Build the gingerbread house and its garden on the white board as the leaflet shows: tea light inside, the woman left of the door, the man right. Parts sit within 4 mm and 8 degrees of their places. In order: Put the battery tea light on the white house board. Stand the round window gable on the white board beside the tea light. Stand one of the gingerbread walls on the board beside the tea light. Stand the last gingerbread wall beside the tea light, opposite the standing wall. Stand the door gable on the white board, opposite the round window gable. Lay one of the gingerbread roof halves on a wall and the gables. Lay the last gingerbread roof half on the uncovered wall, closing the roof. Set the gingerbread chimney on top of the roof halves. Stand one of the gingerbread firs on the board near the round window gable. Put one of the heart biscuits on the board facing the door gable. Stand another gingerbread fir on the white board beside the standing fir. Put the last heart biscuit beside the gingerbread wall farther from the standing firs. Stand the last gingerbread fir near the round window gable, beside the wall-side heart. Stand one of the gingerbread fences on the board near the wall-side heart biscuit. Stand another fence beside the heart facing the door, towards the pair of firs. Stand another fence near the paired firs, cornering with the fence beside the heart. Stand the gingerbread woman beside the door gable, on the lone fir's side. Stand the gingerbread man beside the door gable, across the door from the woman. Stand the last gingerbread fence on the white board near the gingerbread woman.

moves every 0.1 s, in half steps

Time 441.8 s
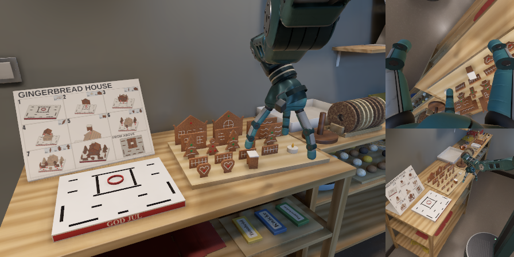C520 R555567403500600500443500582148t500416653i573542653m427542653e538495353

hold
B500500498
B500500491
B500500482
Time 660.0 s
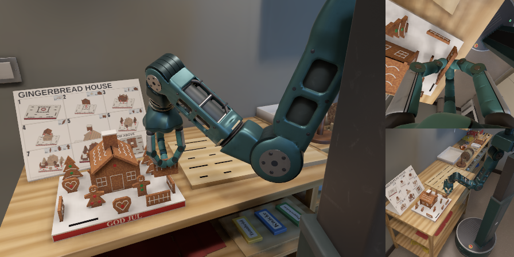C520 R479577398501600500532499405004t500486653i507504651m493504651e536553361

R386500451504498502500
R386498454504498502500
R386496454504498502500
R388500450505496504500
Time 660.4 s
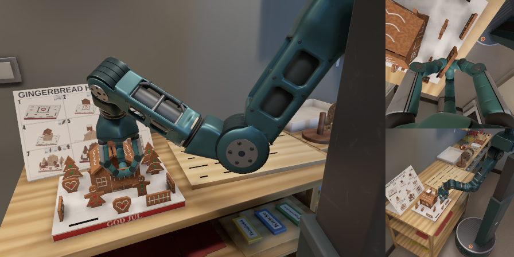C520 R454577387501600503534503406004t500486653i507504651m493504651e519546358

R395512446506496506500
R413538449504496507500
R434560456503496505500
R467558474
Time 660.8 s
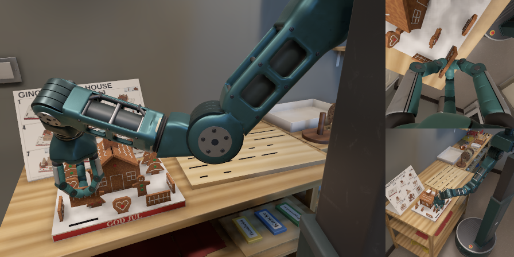C520 R435584376498600507536507407004t500486653i507504651m493504651e507538353

R489544490
R502528499
R504514502
R501506502
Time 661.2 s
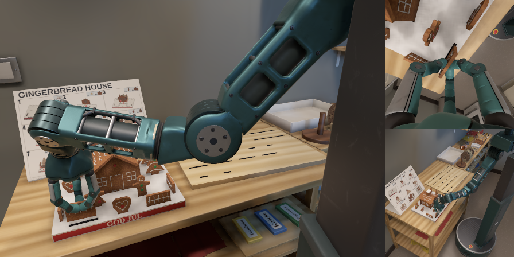C520 R434591375498600507537507407004t500486653i507504651m493504651e507538353

hold
hold
hold
hold
R501504502501500497500
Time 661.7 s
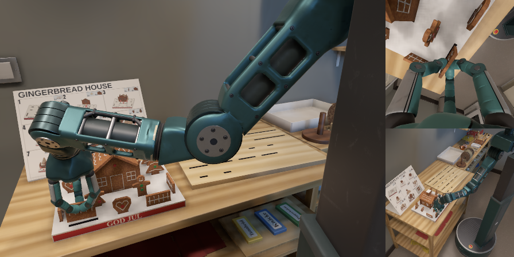C520 R433591375497600507537507407004t500486653i507504651m493504651e507538353

R501508502502500496500
R500510500502500496500
R500512500
R500512500
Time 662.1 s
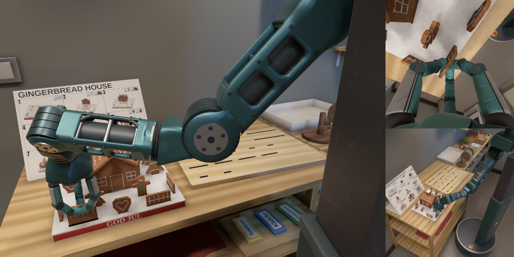C520 R434593375500600508537507407004t500486653i507504651m493504651e506538352

R500510500
R500510500
R500510500
R500510500
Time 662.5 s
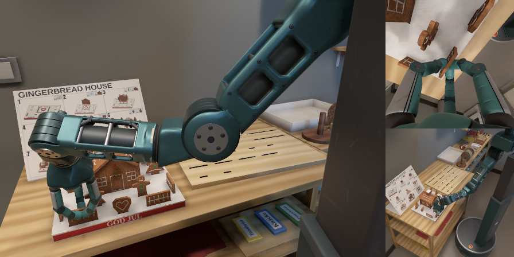C520 R434596375500600508537507407004t500486653i507504651m493504651e506538352

R500510500
hold
R500502500
hold
hold
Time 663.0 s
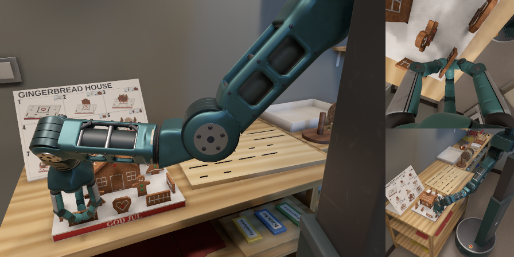C520 R434597375500600508537508407004t500486653i507504651m493504651e506537352

R500498500
Rt500509496i494496496m507496496
Rt500502498i502501499m499501499
Rt500497499i508504501m492504501
Rt500496500i509505502m491505502
